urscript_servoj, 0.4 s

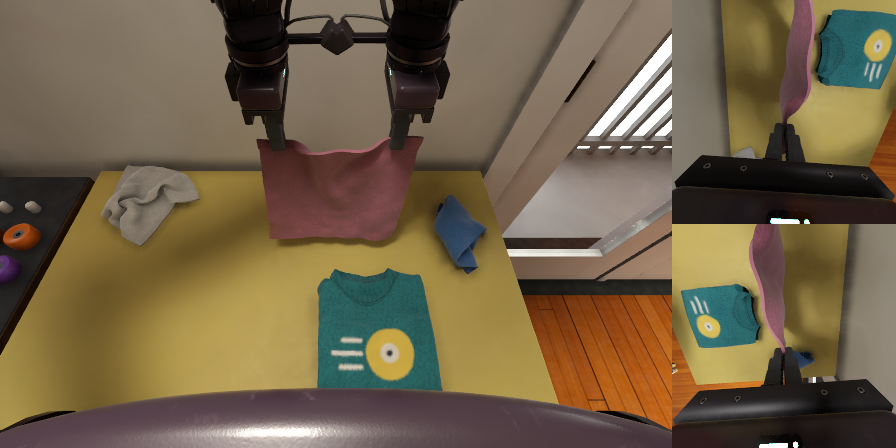R joints 133 19 -122 93 -72 39 69, 501 -92 1087, 0 0 -100, 100 1 0, 3. L joints 133 19 -121 93 -72 39 71, 500 87 1086, 0 -1 -100, -100 -1 0, 4. Torso joints 719. Base. Head 0 56. Camera 127 0 1417, 55 0 -83, 0 -100 0
servoj([2.3241, 0.3233, -2.1229, 1.6272, -1.2611, 0.6852, 1.2023]) # right
rq_move(248) # right
servoj([2.3149, 0.3237, -2.1104, 1.6289, -1.2608, 0.6786, 1.2348]) # left
rq_move(245) # left
set_torso([0.719])
set_base([0.000, 0.000, 0.0000])
set_head([-0.0004, 0.9786])

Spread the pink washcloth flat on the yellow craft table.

servoj([2.3605, 0.2996, -2.1298, 1.6144, -1.2594, 0.7302, 1.2217]) # right
rq_move(255) # right
servoj([2.3480, 0.3337, -2.1189, 1.6253, -1.2802, 0.7089, 1.1983]) # left
rq_move(255) # left
set_base([0.000, 0.000, 0.0001])
